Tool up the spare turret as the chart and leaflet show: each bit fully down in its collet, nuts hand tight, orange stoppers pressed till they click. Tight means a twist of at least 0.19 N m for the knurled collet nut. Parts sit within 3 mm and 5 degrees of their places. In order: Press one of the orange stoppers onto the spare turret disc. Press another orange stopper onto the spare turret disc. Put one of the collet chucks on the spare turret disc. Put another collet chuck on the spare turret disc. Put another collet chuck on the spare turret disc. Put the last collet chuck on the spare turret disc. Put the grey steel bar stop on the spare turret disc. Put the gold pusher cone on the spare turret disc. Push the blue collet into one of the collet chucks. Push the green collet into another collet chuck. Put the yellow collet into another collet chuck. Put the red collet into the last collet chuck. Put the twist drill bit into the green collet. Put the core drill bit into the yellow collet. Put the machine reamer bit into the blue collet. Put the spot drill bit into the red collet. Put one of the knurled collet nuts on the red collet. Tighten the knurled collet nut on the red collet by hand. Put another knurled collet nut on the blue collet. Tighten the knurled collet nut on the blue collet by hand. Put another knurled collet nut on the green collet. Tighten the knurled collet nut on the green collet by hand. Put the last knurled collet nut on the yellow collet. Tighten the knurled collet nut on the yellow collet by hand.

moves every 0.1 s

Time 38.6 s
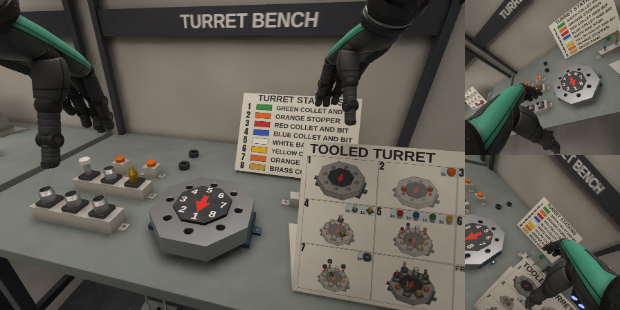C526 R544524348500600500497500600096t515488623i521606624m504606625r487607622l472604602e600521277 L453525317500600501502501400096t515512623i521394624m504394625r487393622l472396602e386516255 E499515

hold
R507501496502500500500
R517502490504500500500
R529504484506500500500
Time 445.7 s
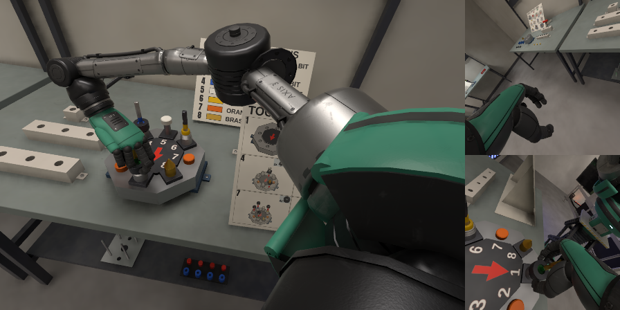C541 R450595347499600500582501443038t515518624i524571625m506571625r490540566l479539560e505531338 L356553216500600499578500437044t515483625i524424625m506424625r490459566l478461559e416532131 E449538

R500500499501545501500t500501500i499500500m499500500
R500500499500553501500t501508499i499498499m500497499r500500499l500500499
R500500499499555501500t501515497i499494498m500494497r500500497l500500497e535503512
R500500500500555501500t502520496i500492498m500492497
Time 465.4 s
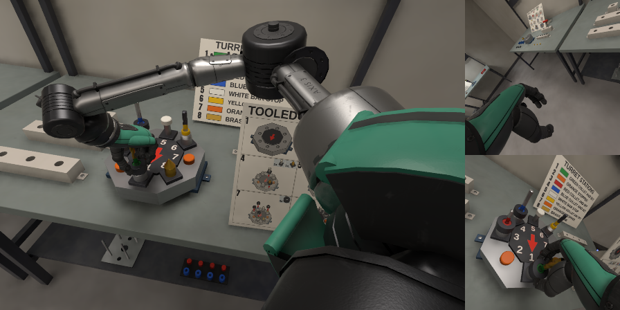C541 R450596347499600498556502583033t513522624i525570625m507570624r490543556l478542551e519529342 L356553216500600499578500437044t515483625i524424625m506424625r490459566l478461559e416532131 E449538

R500499500500519500500e488498497
R500499500500515500500
R500498500500510499500t512537486i496480494m498483494e491495497
R500498500500508499500
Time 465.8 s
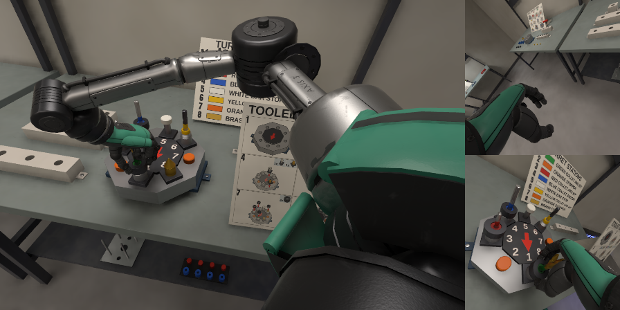C541 R451596347500600498570502571033t511523624i525570625m507570625r490543556l478542551e515528341 L356553216500600499578500437044t515483625i524424625m506424625r490459566l478461559e417532131 E449538

R500498500500507500500e496495498
R501498500500507500500t514537486
R501498500500507500500e495495498
R501499500500508500500
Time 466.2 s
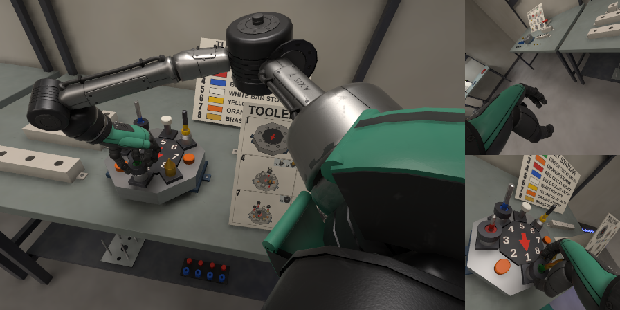C541 R451596347499600498576501565033t512522624i524570625m506570625r490543556l478542551e513527340 L356553216500600499578500437044t515483625i524424625m506424625r490459566l478461559e416531131 E449538

R500498500500508500500
R500498500500507500500e496496498
R501500500500499500500t515538485e500499500
Re502502501
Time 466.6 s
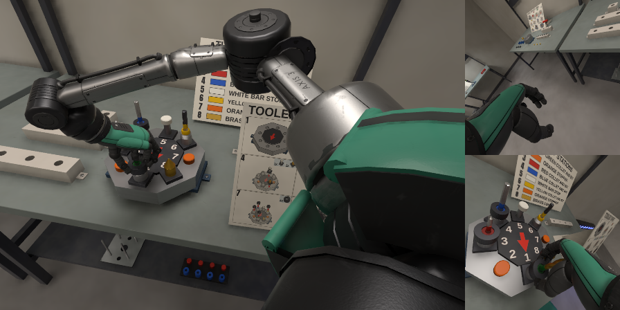C541 R451596347499600499578501562033t511522624i524570625m505570625r490543556l478542551e512526340 L356553216500600499578500437044t515483625i524424625m506424625r490459566l478461559e416531131 E449538

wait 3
Rt511529491i497484496m500488496
Rt504510498i499495499m500496499
Rt500499500i500501500m500501500
Rt500499500i500501500m500501500
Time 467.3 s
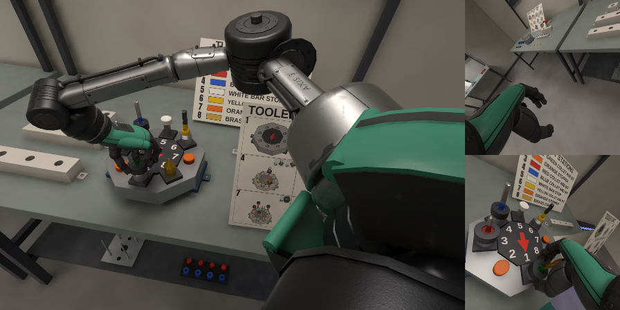C541 R451596347499600499578501563036t512520624i524571625m505570625r490543556l478542551e512527340 L356553216500600499578500437044t515483625i524424625m506424625r490459566l478461559e416532131 E449538

Rt501499500i500502500m500502500
Rt501499500i500502500m500502500
Rt502495500i500505500m500506500r500499501l500499501
Rt503490500i500510500m501511500r500499502
Ri499508500m501509500r500498506l501498505
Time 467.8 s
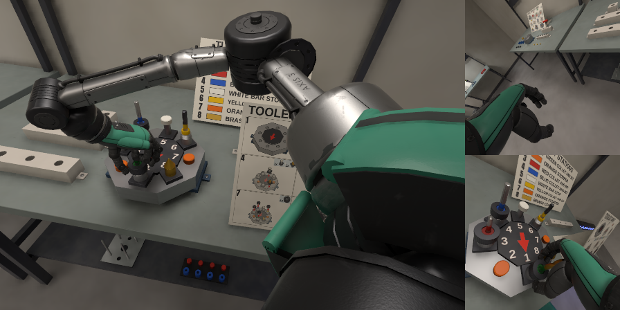C541 R451596347499600499578501563047t513515624i524577626m505577625r490542557l478541551e512527340 L356553216500600499578500437044t515483625i524424625m506424625r490459566l478461559e416531131 E449538

Rt502496500r500499505l501499504
Rl501498504
Rt500502500r500498503l500499504
R500497500t500501500r500499503l500499504
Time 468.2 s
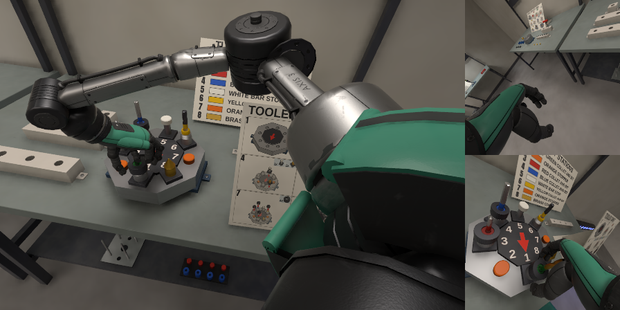C541 R451596347499600499578501563056t515511624i524582626m506582625r490540562l479539556e512527340 L356553216500600499578500437044t515483625i524424625m506424625r490459566l478461559e416531131 E449538

R500486500r500499503l500500503e499487498
R500474500e500474496
R500466499r500500502e502470495 Le500500501
R500463499r500501501e503472494
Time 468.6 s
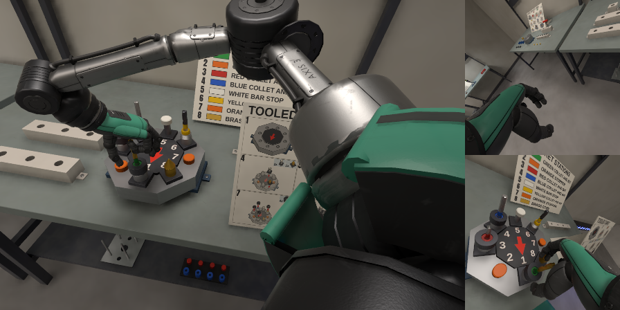C541 R451589347499600499578501563056t515511624i524582626m506582625r490539565l478539559e512519339 L356553216500600499578500437044t515483625i524424625m506424625r490459566l478461559e416532131 E449538

R500463500500499500500e503472493
R500466501500496500500e505479495
R500471500500490500500e508484497
R501476500500484500500
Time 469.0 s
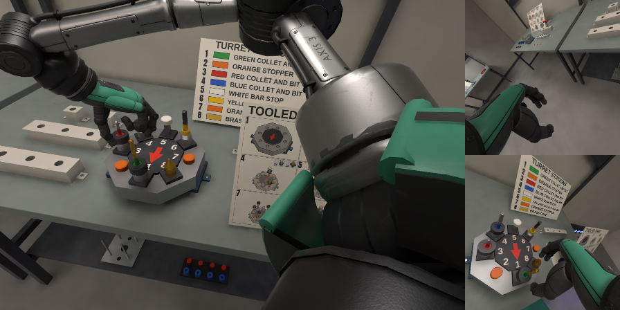C541 R451575347499600499575502566056t515511624i524582626m506582625r490540566l478539559e515509337 L356553216500600499578500437044t515483625i524424625m506424625r490459566l478461559e416532131 E449538

R501475500500481500500
R502473500500480500500
R502470499500480499500
R503469499500480499500
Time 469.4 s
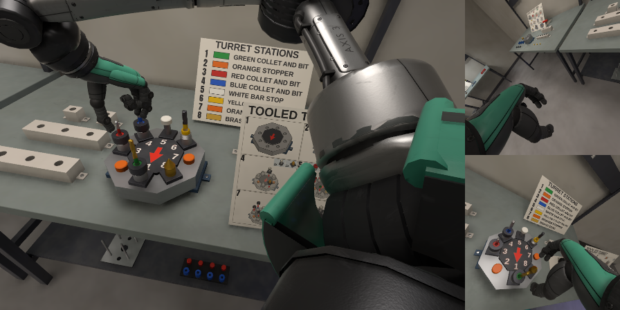C541 R451562347500600498551501586056t515511624i524582626m506582625r490540566l478539559e522505337 L356553216500600499578500437044t515483625i524424625m506424625r490459566l478461559e416532131 E449538

R502474500500480500500
R502481500500480501500
R501486500501480500500e519496500
R501487500501480500500e519497500
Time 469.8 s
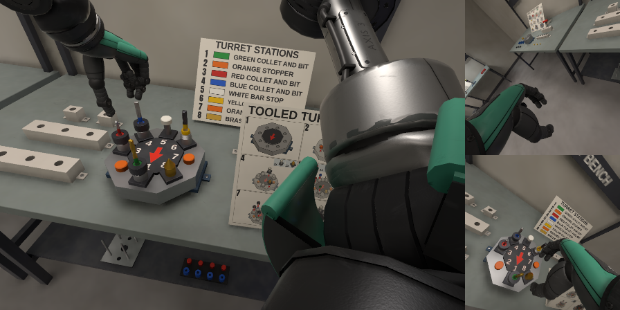C541 R452554347500600499524501597056t515511624i524582626m506582625r490540566l478539559e530503337 L356553216500600499578500437044t515483625i524424625m506424625r490459566l478461559e416532131 E449538

R501487500500480500500e519500501
R502486500500480500500e520502501
R502486500500480500500
R502486500500480500500
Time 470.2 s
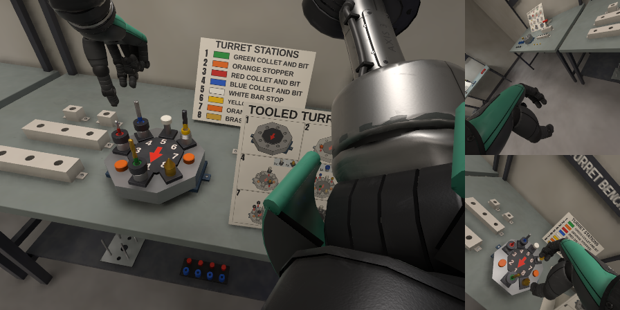C541 R453548347501600499495501600056t515511624i524582626m506582625r490540566l478539559e538503337 L356553216500600499578500437044t515483625i524424625m506424625r490459566l478461559e416531131 E449538

R501485500500480501500
R501485500500480501500
R502485499500480500500
R503485499500480500500
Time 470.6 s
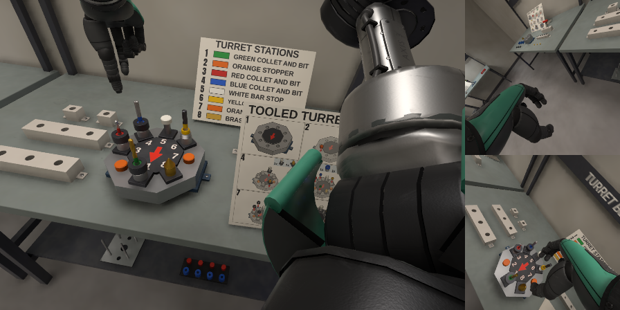C541 R453542347500600500466500594056t515511624i524582626m506582625r490540566l478539559e546506338 L356553216500600499578500437044t515483625i524424625m506424625r490459566l478461559e416531131 E449538

R502484500500481500500
R502484500500481500500
R502484500500480500500
R502483500500480501500
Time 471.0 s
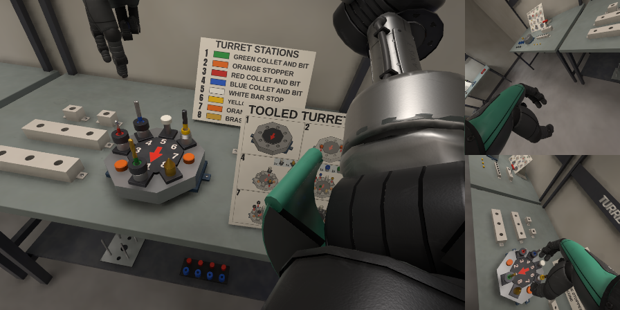C541 R454536346500600500444500583056t515511624i524582626m506582625r490540566l478539559e551508338 L356553216500600499578500437044t515483625i524424625m506424625r490459566l478461559e416531131 E449538

R502483500500480501500
R502483500500480500500
R502484500500481500500
R502485500500483500500
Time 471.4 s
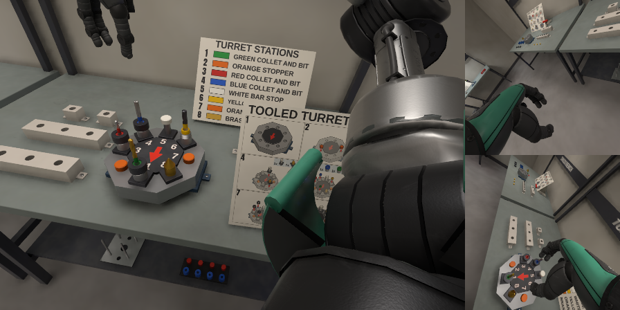C541 R455528346500600501421500561056t515511624i524582626m506582625r490540566l478539559e554510338 L356553216500600499578500437044t515483625i524424625m506424625r490459566l478461559e416531131 E449538

R502489500500488500500
R501493500499492500500
hold
R500499500500499500500
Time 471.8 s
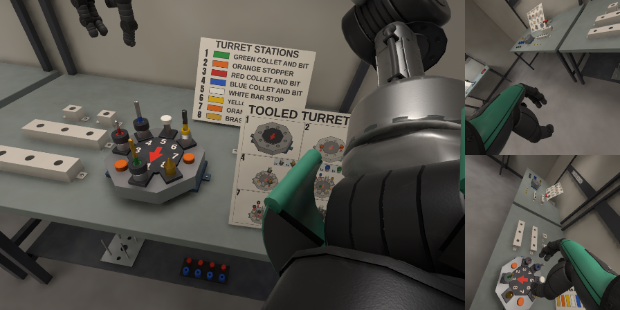C541 R455525346500600500413500550056t515511624i524582626m506582625r490540566l478539559e554511338 L356553216500600499578500437044t515483625i524424625m506424625r490459566l478461559e416531131 E449538

hold
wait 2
Rt500498501i499504501m500495499
Rt500491501i497512501m499482489
Rt500483500i494519499m499468472
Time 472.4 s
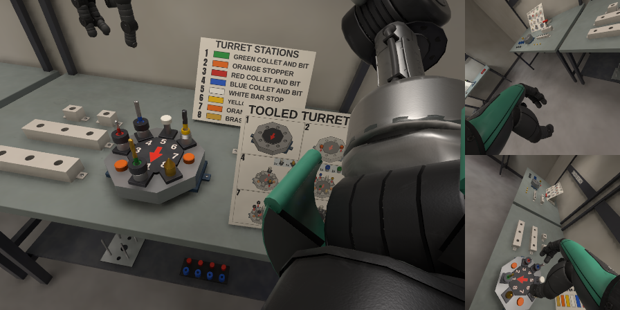C541 R455525346500600500413500550058t515509625i522587627m506575622r490540566l478539559e555511338 L356553216500600499578500437044t515483625i524424625m506424625r490459566l478461559e416531131 E449538

Rt500480498i494519497m500468460
Rt500485497i495512497m501481462
Rt500492498
hold
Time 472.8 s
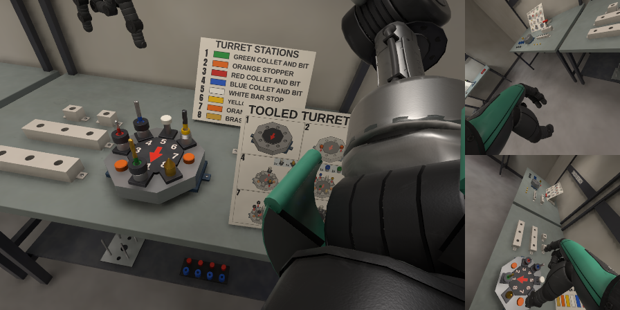C541 R455525346500600500413500550071t515489623i516605624m506544576r490540566l478539559e555511338 L356553216500600499578500437044t515483625i524424625m506424625r490459566l478461559e416531131 E449538

Rm500500497
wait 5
B498499500
B494497501
B489495502
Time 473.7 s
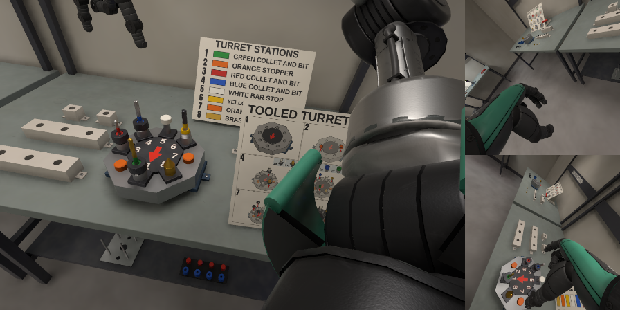C541 R455525346500600500413500550072t515488623i516605624m506544575r490540566l478539559e555511337 L356553216500600499578500437044t515483625i524424625m506424625r490459566l478461559e417531131 E449538

R503498499 B484492503
B480490504
B475487504
B470485505
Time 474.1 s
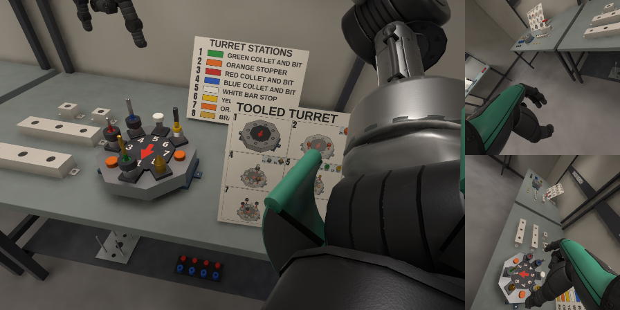C541 R455524346500600500413500550072t515488623i516605624m506544575r490540566l478539559e555511338 L356553216500600499578500437044t515483625i524424625m506424625r490459566l478461559e417531131 E449538

B465483506
B461481507
B458478507
B454477508
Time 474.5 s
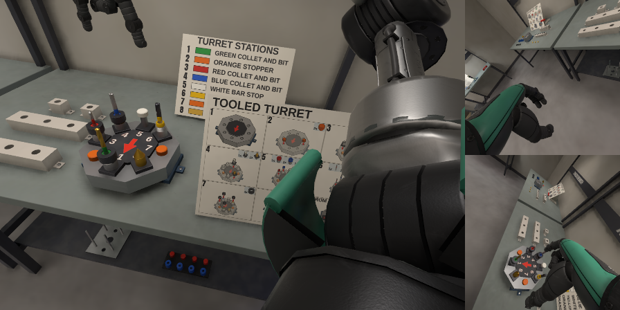C541 R455524346500600500413500550072t515488623i516605624m506544575r490540566l478539559e555511338 L356553216500600499578500437044t515483625i524424625m506424625r490459566l478461559e417531131 E449538

B451475508
B448474509
B445472510
B443471510
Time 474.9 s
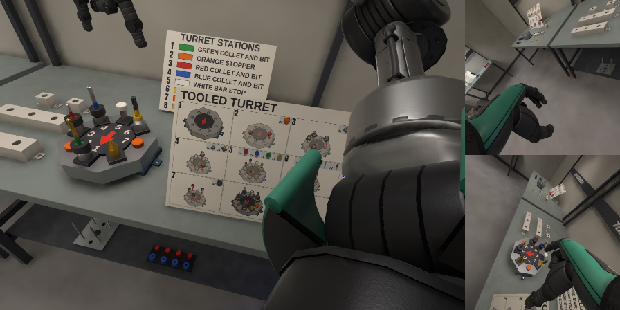C541 R455525346500600500413500550072t515488623i516605624m506544575r490540566l478539559e555511337 L356553216500600499578500437044t515483625i524424625m506424625r490459566l478461559e417531131 E449538

B441470510
B440470510
B439469510
B439469511
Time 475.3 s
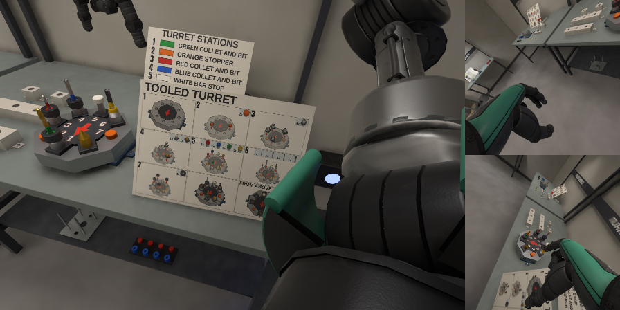C541 R455524346500600500413500550072t515488623i516605624m506544575r490540566l478539559e558511337 L356553216500600499578500437044t515483625i524424625m506424625r490459566l478461559e420531130 E449538

B438469511
B438469511
B439469510
B441470510
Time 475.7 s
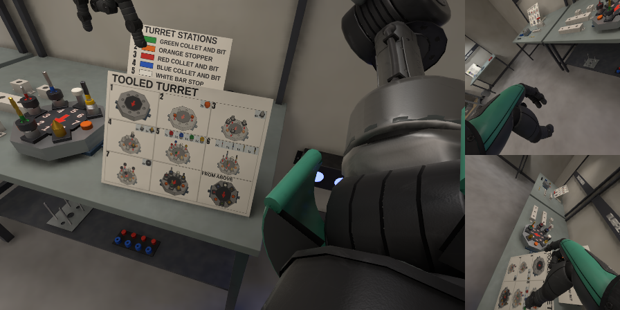C541 R455524346500600500413500550072t515488623i516605624m506544575r490540566l478539559e557511337 L356553216500600499578500437044t515483625i524424625m506424625r490459566l478461559e420531130 E449538

B442471510
B444472510
B446473509
B449474509
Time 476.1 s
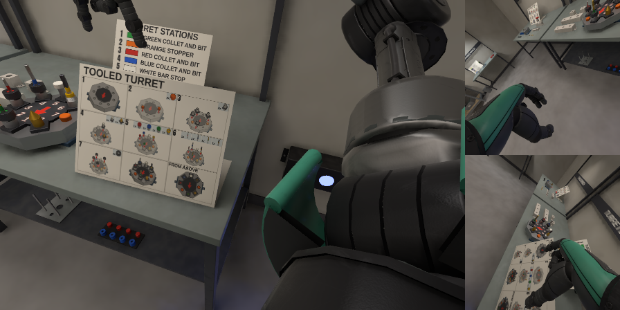C541 R455524346500600500413500550072t515488623i516605624m506544575r490540566l478539559e557511337 L356553216500600499578500437044t515483625i524424625m506424625r490459566l478461559e420531130 E449538

B452475508
B455477508
B459480507
B463482506
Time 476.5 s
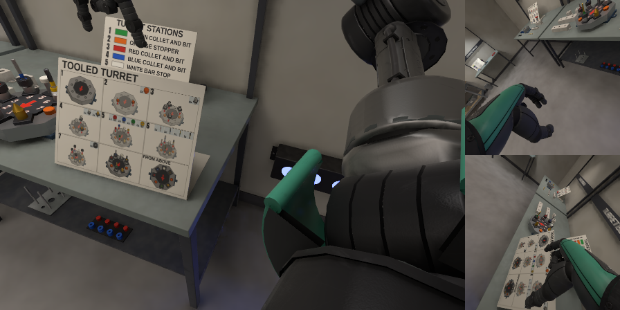C541 R455524346500600500413500550072t515488623i516605624m506544575r490540566l478539559e554511337 L356553216499600499578500437044t515483625i524424625m506424625r490459566l478461559e416531131 E449538

B467484505
B471485505
B476488504
B481490503
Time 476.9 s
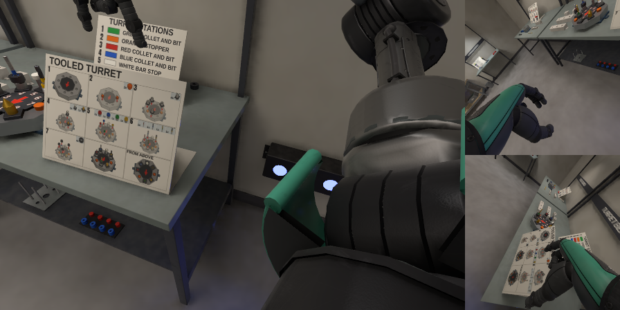C541 R455524346500600500413500550072t515488623i516605624m506544575r490540566l478539559e554511338 L356553216499600499578500437044t515483625i524424625m506424625r490459566l478461559e416532131 E449538

B486493503
B491496502
B496498501
B500496501
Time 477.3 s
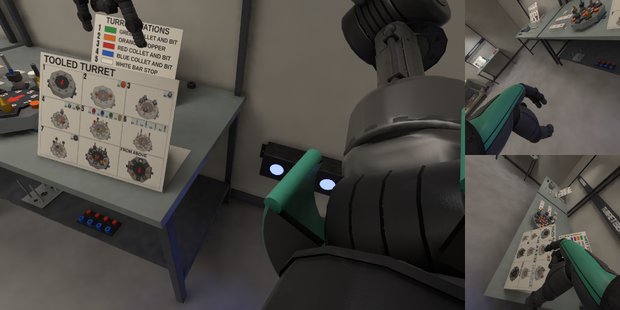C541 R455524346500600500413500550072t515488623i516605624m506544575r490540566l478539559e554511338 L356553216499600499578500437044t515483625i524424625m506424625r490459566l478461559e416531131 E449538

B503489503
B505480504
B507471506
B510464508
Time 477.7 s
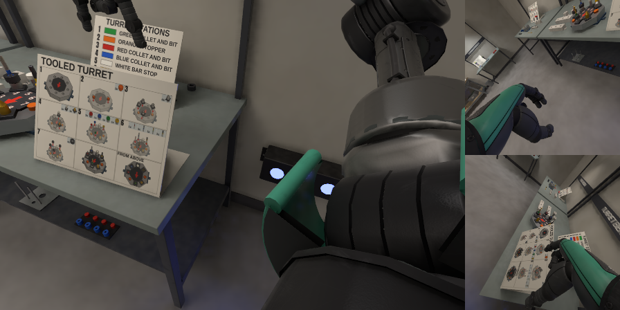C541 R455524346500600501413500550072t515488623i516605624m506544575r490540566l478539559e555511338 L356553216500600500578500437044t515483625i524424625m506424625r490459566l478461559e417532131 E449538

B512456511
B513449512
B515443513
B517439514
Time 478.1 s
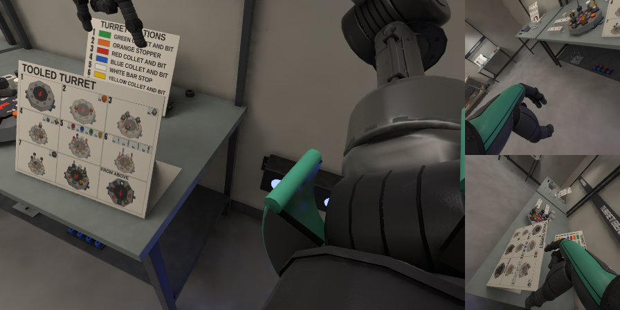C541 R455524346500600500413500550072t515488623i516605624m506544575r490540566l478539559e555511338 L356553216500600500578500437044t515483625i524424625m506424625r490459566l478461559e417532131 E449538

B517435516
B518432516
B519429517
B519429517
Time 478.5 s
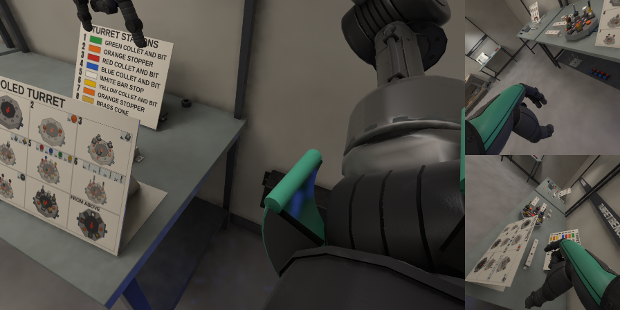C541 R455524346500600500413500550072t515488623i516605624m506544575r490540566l478539559e554511338 L356553216500600499578500437044t515483625i524424625m506424625r490459566l478461559e416532131 E449538

B518429517
B518431516
B517434515
B516439514
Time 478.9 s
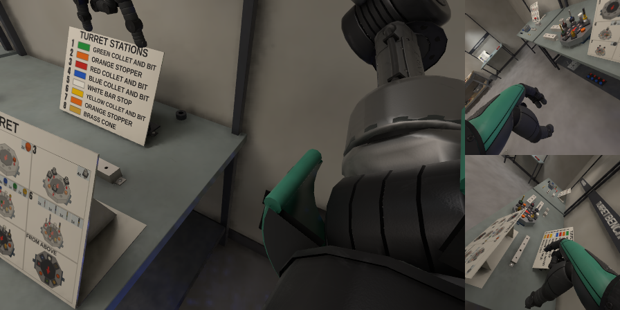C541 R455524346500600500413500550072t515488623i516605624m506544575r490540566l478539559e555511341 L356553216500600499578500437044t515483625i524424625m506424625r490459566l478461559e418531133 E449538

B515443513
B514449512
B512455511
B509463509
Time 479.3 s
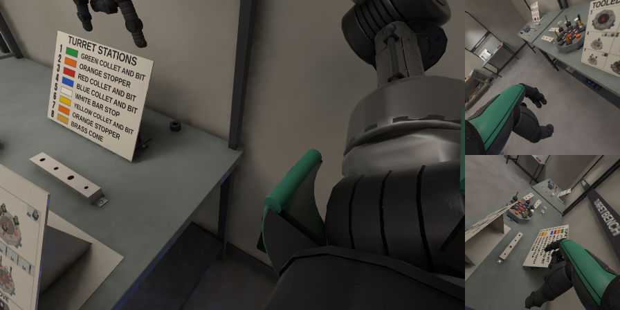C541 R455525346500600500413500550072t515488623i516605624m506544575r490540566l478539559e555511339 L356553215500600499578500437044t515483625i524424625m506424625r490459566l478461559e417531132 E449538

B507471507
B505480504
B503488503
hold
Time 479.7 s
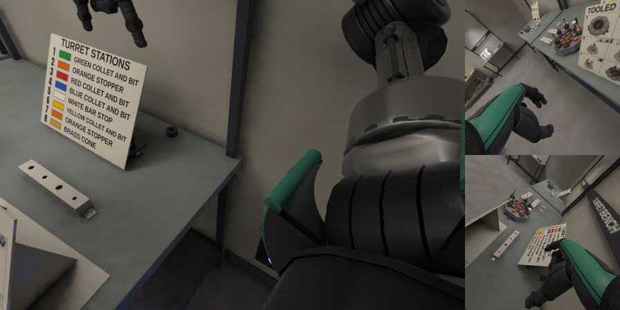C541 R455525346500600500413500550072t515488623i516605624m506544575r490540566l478539559e554511337 L356553216499600499578500437044t515483625i524424625m506424625r490459566l478461559e416531130 E449538

hold
hold
hold
hold
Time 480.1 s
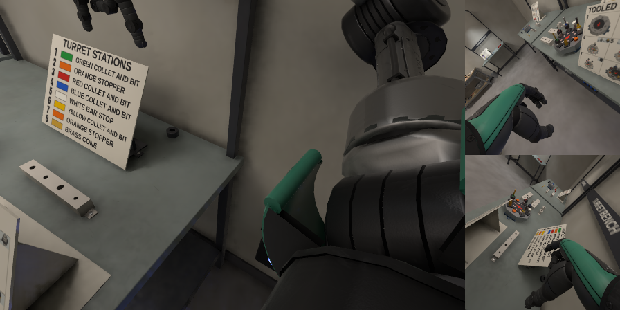C541 R455524346500600500413500550072t515488623i516605624m506544575r490540566l478539559e555511338 L356553216500600499578500437044t515483625i524424625m506424625r490459566l478461559e417531131 E449538

hold
hold
hold
hold
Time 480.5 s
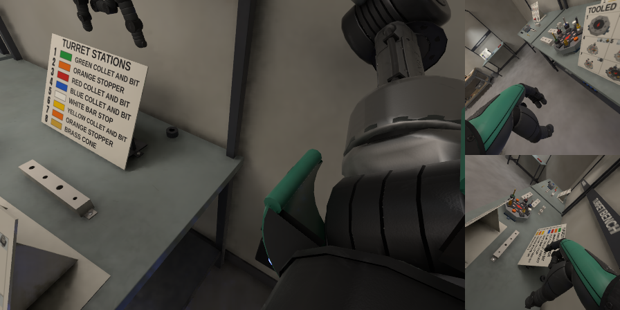C541 R455524346500600500413500550072t515488623i516605624m506544575r490540566l478539559e554511338 L356553216500600499578500437044t515483625i524424625m506424625r490459566l478461559e416531131 E449538

hold
hold
hold
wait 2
R499503500e496510504 L500503500
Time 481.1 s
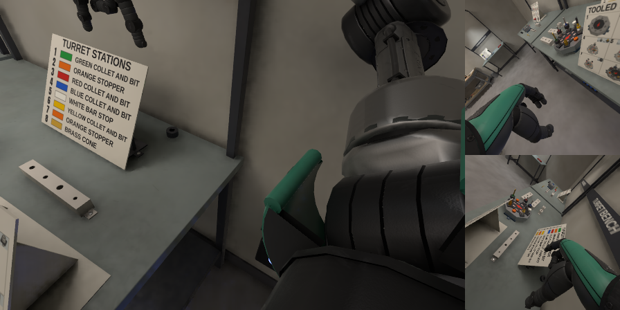C541 R455524346500600500413500550072t515488623i516605624m506544575r490540566l478539559e554511338 L356553216500600499578500437044t515483625i524424625m506424625r490459566l478461559e416531131 E449538

R499511500e487532511 L499510501e499507500
R499519501e481549515 L499518501499500500500e500513501
R499522502e479553514 L499521501e501515500
R500518501e479547512 L500517500e502513499
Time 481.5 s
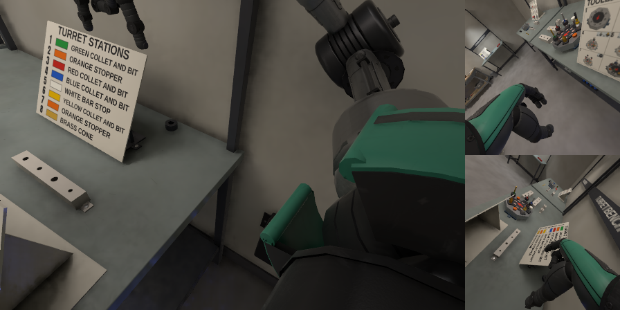C542 R457526345500600500413500550072t515488623i516605624m506544575r490540566l478539559e550521341 L357555215500600499578499437044t515483625i524424625m506424625r490459566l478461559e418530129 E449538

R502508499e476540509 L501507499e502509500
Re481525506 Le503496500
hold
L501498500
